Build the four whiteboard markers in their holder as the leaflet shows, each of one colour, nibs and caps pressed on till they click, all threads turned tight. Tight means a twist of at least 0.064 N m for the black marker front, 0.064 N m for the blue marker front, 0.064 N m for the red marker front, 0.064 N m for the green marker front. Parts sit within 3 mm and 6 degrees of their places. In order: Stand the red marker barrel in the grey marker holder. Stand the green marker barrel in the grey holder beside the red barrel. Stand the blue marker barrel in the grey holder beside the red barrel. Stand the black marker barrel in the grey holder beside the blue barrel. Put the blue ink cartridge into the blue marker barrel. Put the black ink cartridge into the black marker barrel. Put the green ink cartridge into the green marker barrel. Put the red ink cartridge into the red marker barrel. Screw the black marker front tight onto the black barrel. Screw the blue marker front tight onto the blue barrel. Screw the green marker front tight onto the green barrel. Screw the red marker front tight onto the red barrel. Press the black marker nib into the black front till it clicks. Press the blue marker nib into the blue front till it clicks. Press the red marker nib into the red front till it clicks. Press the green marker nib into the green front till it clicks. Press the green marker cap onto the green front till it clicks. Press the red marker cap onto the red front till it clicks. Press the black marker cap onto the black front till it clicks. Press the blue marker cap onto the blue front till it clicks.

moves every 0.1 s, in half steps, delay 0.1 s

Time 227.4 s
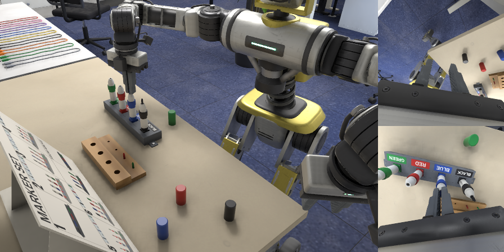C535 R456617463500600500589500455005e452576534 L555601337504592538401500511036e612559356

R500504500
R500508500500500500512
hold
hold
hold
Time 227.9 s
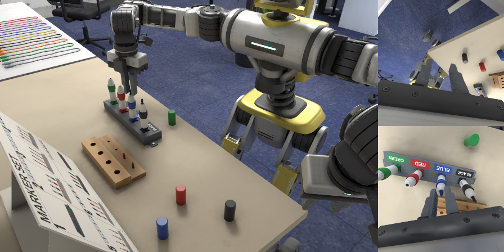C535 R456618463500600500589500455017e452577534 L555601337504592538401500511036e612559356

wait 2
R500476500
R499452493
R499450460
R499462424502500499504e469488412 Le498500501
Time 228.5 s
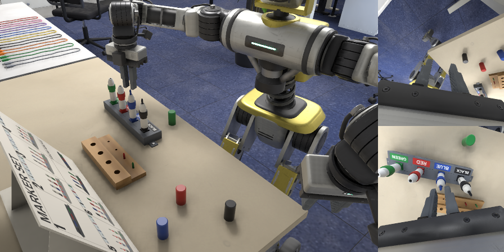C535 R456611461500600499589500455017e452576532 L555601337504593538401500511036e612559356

R499480402
R500496396
R499512399
R499528402
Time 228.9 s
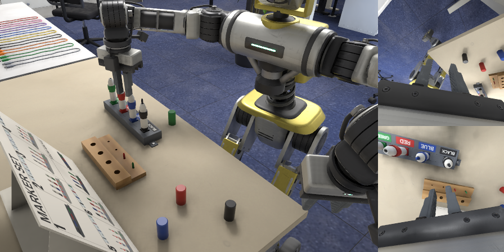C535 R456608440500600501589500455021e446574511 L555601337504592538401500511036e612559356

R499550412
R499570427
R499590453
R499598473
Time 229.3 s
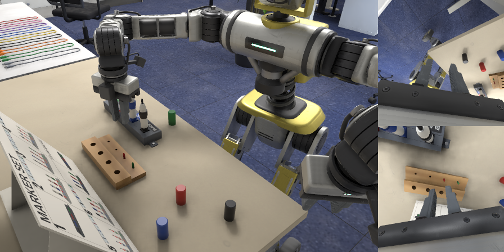C535 R455620422500600501589500455021e445577493 L555601337504593538401500511036e612559356

R500586487
R499564496
R500534500
hold
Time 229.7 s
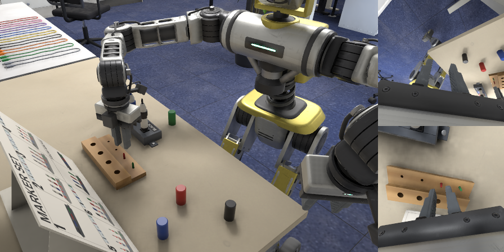C535 R455636420500600501589500455021e446585491 L555601337504592538401500511036e612559356

hold
R498516501
R498532501
R500534500
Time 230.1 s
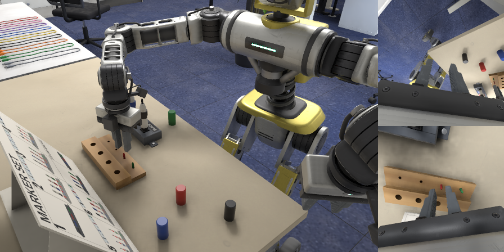C535 R455639420500600500589500455021e446586491 L555601337504592538401500511036e612559356

R500526500
R500520500
R500516500
R500510500
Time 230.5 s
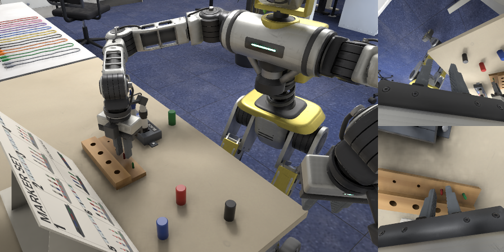C535 R455645420500600500589500455021e447589491 L555601337504592538401500511036e612559356

hold
R500500500
R500500500500500500480
hold
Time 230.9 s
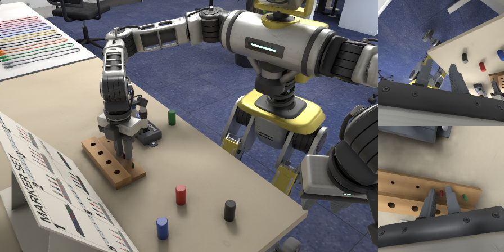C535 R455646420500600500589500455018e447589491 L555601337504592538401500511036e612559356

hold
hold
hold
hold
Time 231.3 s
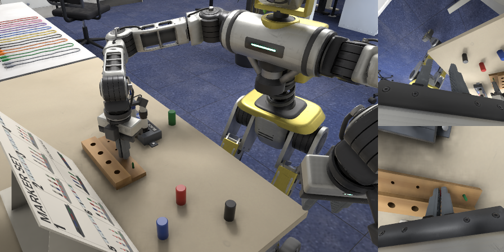C535 R455646420500600500589500455004e447589491 L555601337504592538401500511036e612559356

R500474500
R500446500
R499422506e495464507
R498408514e495458509
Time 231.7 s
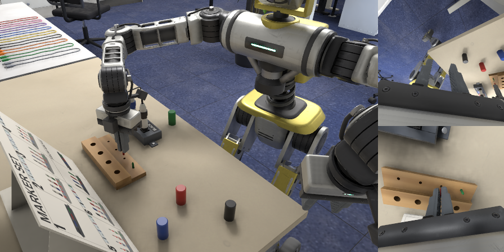C535 R455638420500600500589500455004e446587491 L555601337504592538401500511036e612559356

R495406529500500500500e494460522
R491414547e494462541
R486430567
R484450584
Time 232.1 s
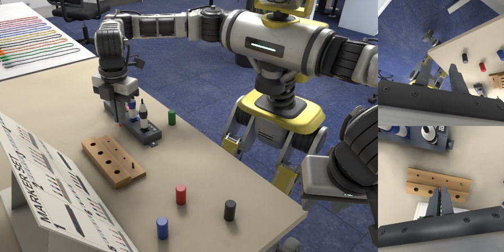C535 R454620426500600500589500455004e445578497 L555601337504592538401500511036e612559356

R484466594
R484478599
R482488600
R481494602
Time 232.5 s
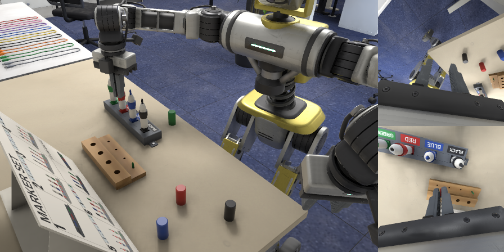C535 R450611449500600499589500455005e446575516 L555601337504592538401500511036e612559356

R481498602
R482498598
R486498582
R490500561
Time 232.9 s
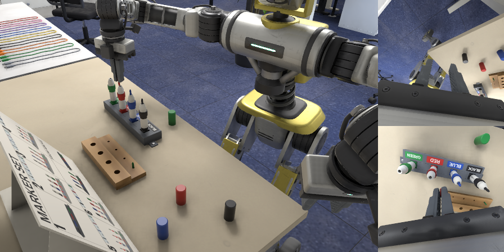C535 R446610471500600500589500455005e454575538 L555601337504592538401500511036e612559356

R495500532
hold
hold
hold
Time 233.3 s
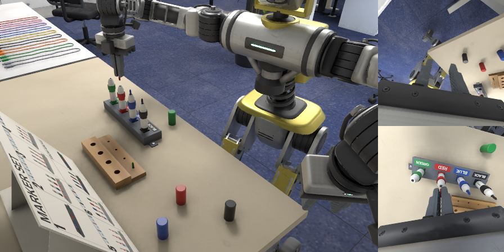C535 R445610477500600500589500455005e459575545 L555601337504592538401500511036e612559356

hold
R498508501
R497516500
R499518498
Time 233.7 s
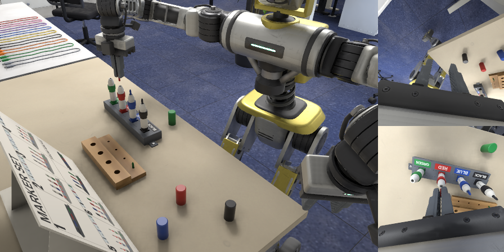C535 R445611477500600500589500455005e459575545 L555601337504592538401500511036e612559356

R502516499498500501500
R500516500
R500516500
R500516500
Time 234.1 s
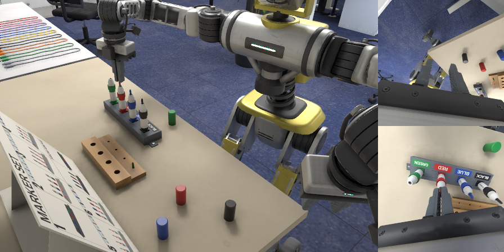C535 R445615477499600499589500455005e460576546 L555601337504592538401500511036e612559356

R500516500
R500516500
R500514500
R500512500
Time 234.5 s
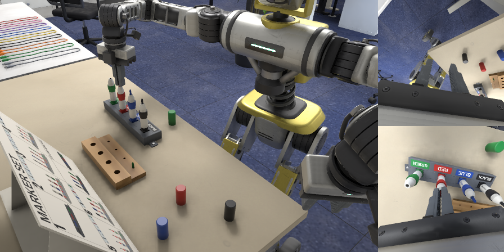C535 R445618477499600499589500455005e460576547 L555601337504592538401500511036e612559356

R500516500
hold
hold
R500502500
R501494502
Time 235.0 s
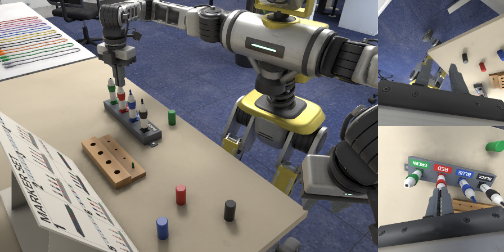C535 R445618476499600499589500455005e460576547 L555601337504592538401500511036e612559356

R500492500
hold
hold
hold
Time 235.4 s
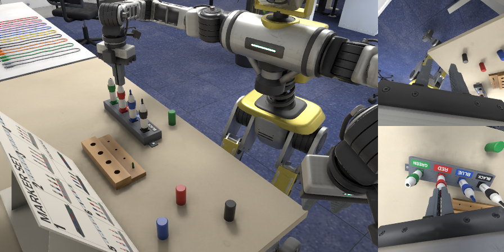C535 R445617477499600499589500455005e460576546 L555601337504592538401500511036e612559356

R500504500
R500508500500500500512
hold
hold
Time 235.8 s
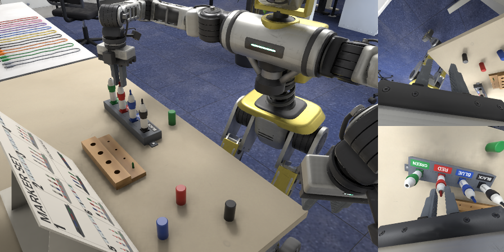C535 R445618477500600499589500455017e460576546 L555601337504592538401500511036e612559356

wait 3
R500476500
R502452493
R510450461
R520462426502500499504e455494423
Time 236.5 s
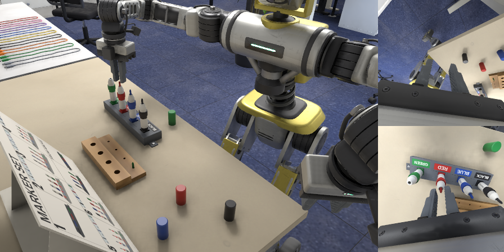C535 R445613476499600499589500455017e459576545 L555601337504592538401500511036e612559356

R524478405e452490406
R526490401
R528498399
R528502399
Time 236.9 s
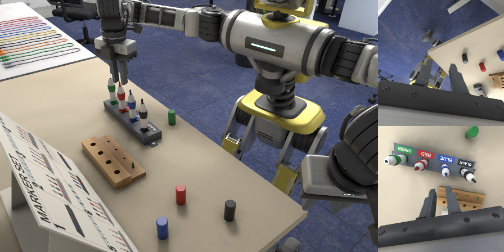C535 R450607457500600500589500455021e449574526 L555601337504592538401500511036e612559356

R528508399
R528512399
R526520401
R526528403
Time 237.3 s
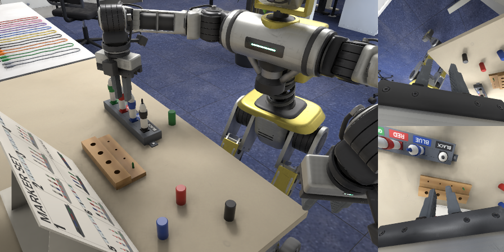C535 R456609435500600500589500455021e445574503 L555601337504593538401500511036e612559356

R523544413
R521562423
R514582443
R508592465
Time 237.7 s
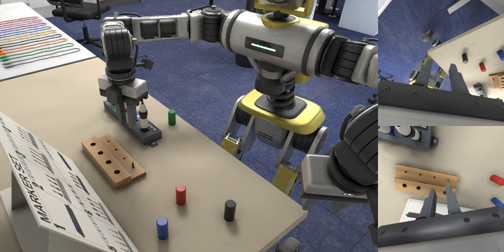C535 R462618415500600501589500455021e447578484 L555601337504593538401500511036e612559356

R505582483
R501562494
R499532498
R500510500
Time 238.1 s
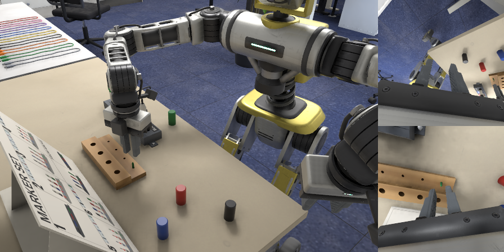C535 R463635410500600500589500455021e449585480 L555601337504592538401500511036e612559356

hold
hold
R498516501500502500500
R500530500
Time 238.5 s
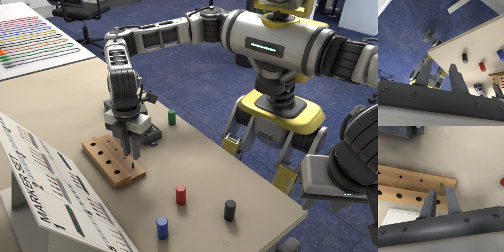C535 R463637410500600500589500455021e449586481 L555601337504592538401500511036e612559356

R500532500
R500528500
R501522502
R500516500
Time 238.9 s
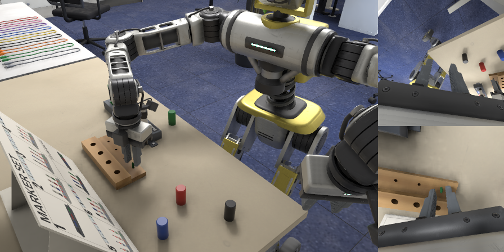C535 R463643410500600500589500454021e449589481 L555601337504592538401500511036e612559356

hold
hold
R500500500500500500480
hold
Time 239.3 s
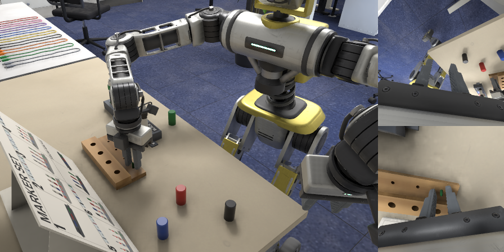C535 R463645410500600500589500454021e449590481 L555601337504592538401500511036e612559356

hold
hold
hold
hold
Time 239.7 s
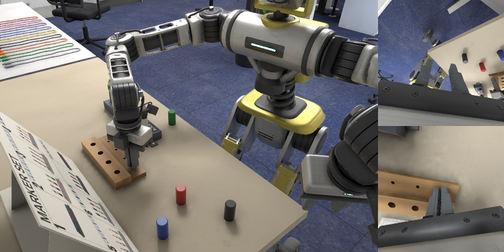C535 R463645410500600500589500454004e449590481 L555601337504592538401500511036e612559356

R500476500
R498450501
R498424504e494462502
R497408510e494454505
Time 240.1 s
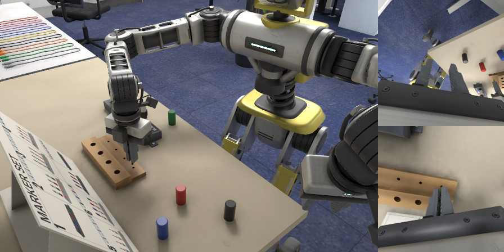C535 R463638410500600500589500454004e449587481 L555601337504592538401500511036e612559356

R493404523e492454516 Le499504498
R486410537
R481422553
R475434568e489464564
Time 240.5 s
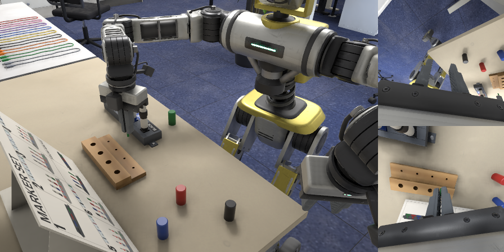C535 R461618416500600499589500454004e447578485 L555601337504592538401500511036e612559356

R472450581e492462580
R469464587
R466474590
R466482593
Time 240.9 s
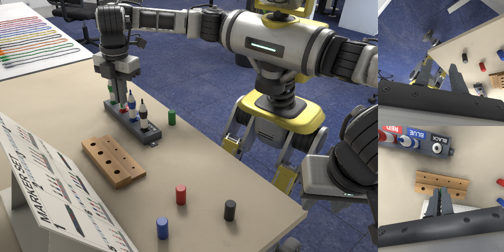C535 R454607435500600499589500454004e445571502 L555601337504592538401500511036e612559356

R466488596
R466492596
R466496593
R466498593
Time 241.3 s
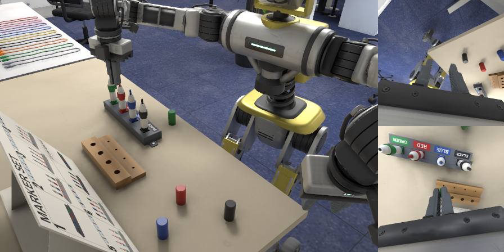C535 R448605453500600499589500454005e448572522 L555601337504592538401500511036e612559356

R466500596
R466502596
R464508594
R466512590
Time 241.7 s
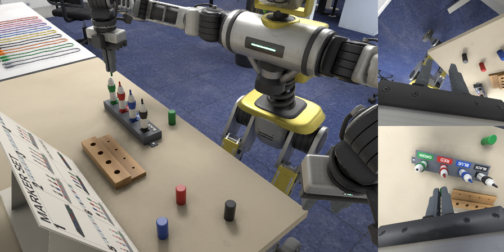C535 R439605477500600500589500454005e456574541 L555601337504592538401500511036e612559356

R476520570
R485526545
R492518522
R498506507
